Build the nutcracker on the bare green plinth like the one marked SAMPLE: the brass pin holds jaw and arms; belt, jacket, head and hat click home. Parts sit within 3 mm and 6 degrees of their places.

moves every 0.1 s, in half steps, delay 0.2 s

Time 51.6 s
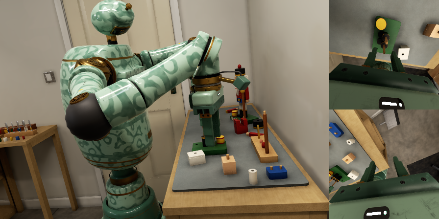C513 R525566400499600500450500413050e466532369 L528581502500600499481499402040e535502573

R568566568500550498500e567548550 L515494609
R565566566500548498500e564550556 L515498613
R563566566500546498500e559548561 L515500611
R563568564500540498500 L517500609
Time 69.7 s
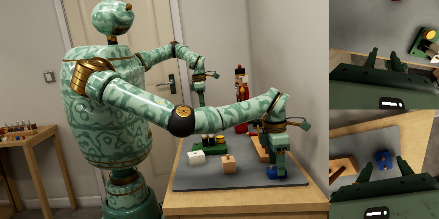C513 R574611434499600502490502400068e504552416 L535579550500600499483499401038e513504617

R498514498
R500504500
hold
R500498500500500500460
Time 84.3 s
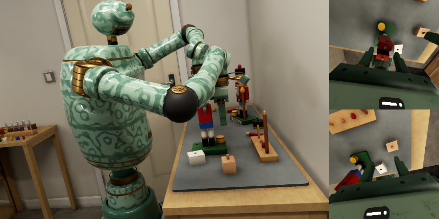C513 R541573462500600501482501402056e504537402 L531561500500600500483500402056e531487571

L512516607500512500500
L513530615500514500478
L511536616502514500500
L511538616502516500500
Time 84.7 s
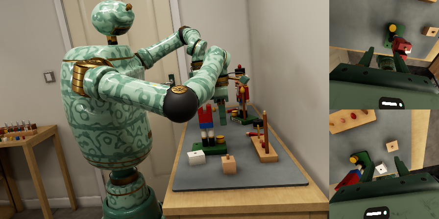C513 R541573462500600501482501402056e504537402 L534563521500600499476499403045e527491591

L511536616502518500500
L512538617502520500500
L512538617502520500500
L510538618502520500500
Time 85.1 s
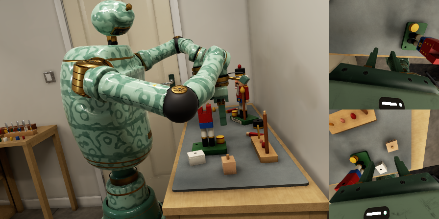C513 R541573462500600501482501402056e504537402 L536571545501600499463499407034e515501613

L512536617502522500500
L512536617502522500500
L512538617502522500500
L512538617502520500500
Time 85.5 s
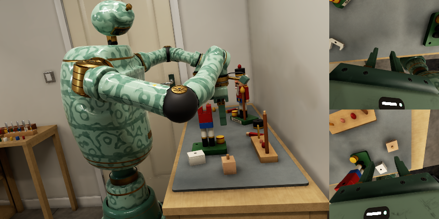C513 R541572462500600501482501402056e504537402 L539579570501600499449500414034e498511629

L512538619502520500500
L514536619502520500500
L514536617502520500500
L514536617502518500500
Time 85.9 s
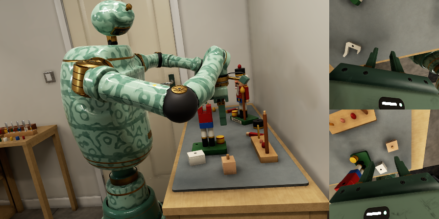C513 R541572462500600501482501402056e504537402 L542587595500600500437500422034e483516635

L512538617502518500500
L512538617502516500500
L513540615502514498500
L512540607500512498500
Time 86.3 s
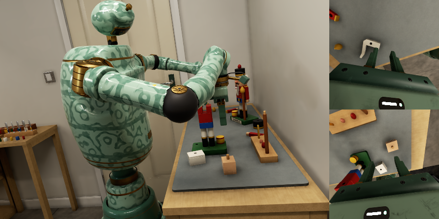C513 R541572462500600501482501402056e504537402 L544595620499600500427500431034e478517637

L509540580502508500500
L507538550502504500500
L503524524502502498500
L501508508
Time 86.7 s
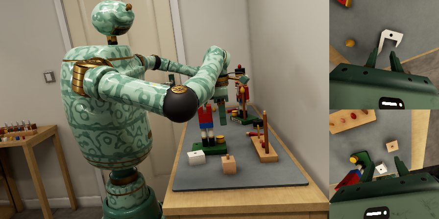C513 R541573462500600501482501402056e504537402 L546603637499600500423499436034e480518636

hold
hold
L504516499
L506532499502502502500
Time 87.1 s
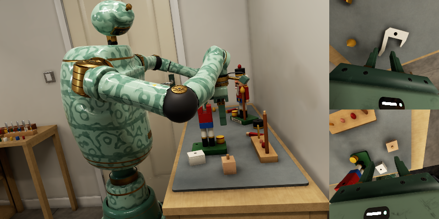C513 R541572462500600501482501402056e504537402 L546604638500600500423500436034e480518636

L504536499
L502530498
L500526498
L500524500
